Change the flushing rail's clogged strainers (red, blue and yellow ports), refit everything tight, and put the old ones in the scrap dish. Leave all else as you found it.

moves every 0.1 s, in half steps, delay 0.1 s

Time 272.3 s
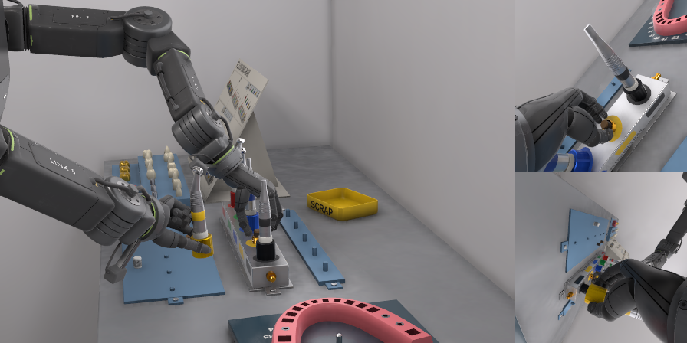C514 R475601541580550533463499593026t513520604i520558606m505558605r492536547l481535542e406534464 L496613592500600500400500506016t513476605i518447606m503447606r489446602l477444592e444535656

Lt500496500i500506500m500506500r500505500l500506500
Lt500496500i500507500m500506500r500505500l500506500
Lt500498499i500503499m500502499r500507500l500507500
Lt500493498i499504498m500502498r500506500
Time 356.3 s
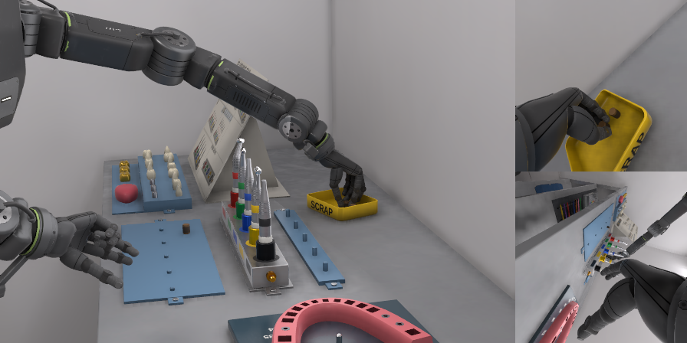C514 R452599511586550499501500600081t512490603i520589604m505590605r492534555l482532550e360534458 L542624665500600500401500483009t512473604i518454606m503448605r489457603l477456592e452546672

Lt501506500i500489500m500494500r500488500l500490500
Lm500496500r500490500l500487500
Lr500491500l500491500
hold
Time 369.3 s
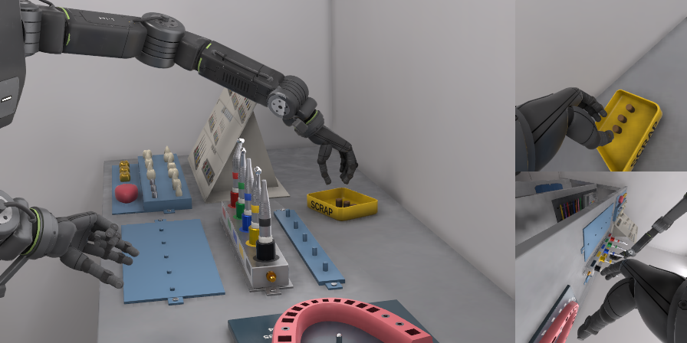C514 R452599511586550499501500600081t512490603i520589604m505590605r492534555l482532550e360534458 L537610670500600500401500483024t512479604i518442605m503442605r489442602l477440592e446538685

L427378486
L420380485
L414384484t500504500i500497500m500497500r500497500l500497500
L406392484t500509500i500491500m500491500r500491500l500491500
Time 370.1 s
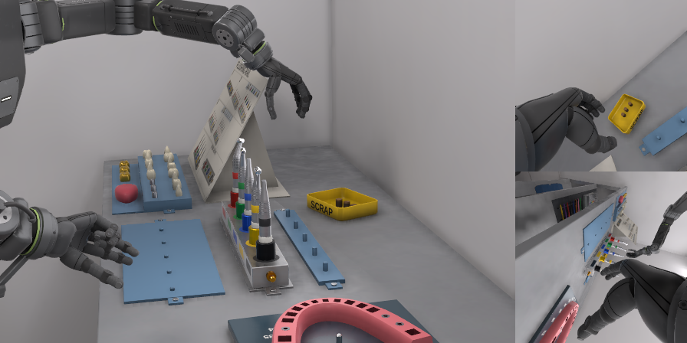C514 R452599511586550499501500600081t512490603i520589604m505590605r492534555l482532550e360534458 L510575666501600500401501483050t512492604i518429606m503429605r489429603l477426592e424525705

L377460478i500488498r500487499
L395474481l500493496
L420482485l499495497
L452490490
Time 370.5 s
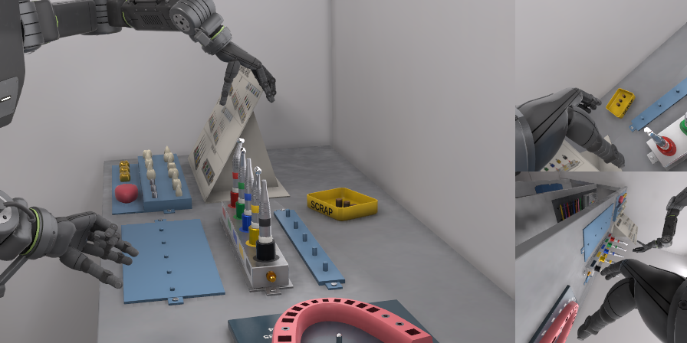C514 R452599511586550499501500600081t512490603i520589604m505590605r492534555l482532550e360534458 L490567662501600500401501483081t512510603i518413605m503411605r489412602l477416588e411526711

hold
hold
hold
hold
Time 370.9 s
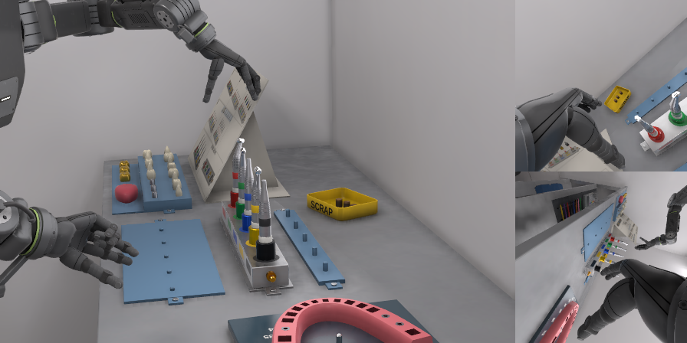C514 R452599511586550499501500600081t512490603i520589604m505590605r492534555l482532550e360535458 L485566661501600500401500483081t512511603i518414605m503411605r489411602l477415587e408526712

hold
hold
hold
hold
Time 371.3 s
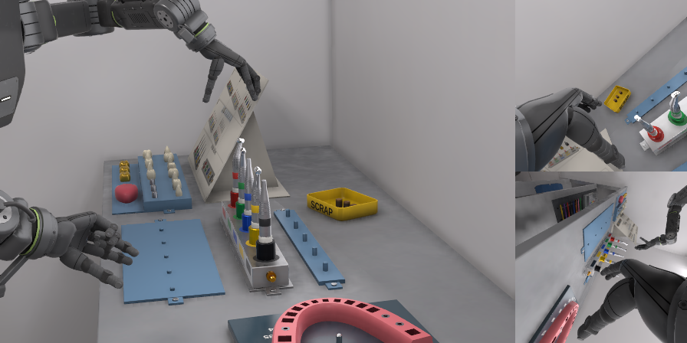C514 R452599511586550499501500600081t512490603i520589604m505590605r492534555l482532550e360534458 L485566661500600500401500483081t512511603i518414605m503411605r489410602l477415587e408526712

hold
hold
hold
hold
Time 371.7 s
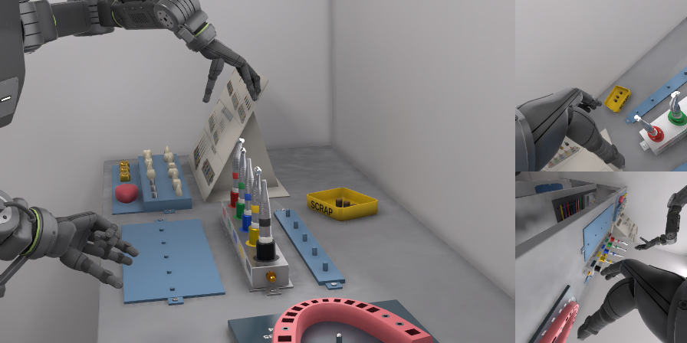C514 R452599511586550499501500600081t512490603i520589604m505590605r492534555l482532550e360534458 L485566661500600500401500483081t512511603i518414605m503411605r489410602l477415587e408526712

done
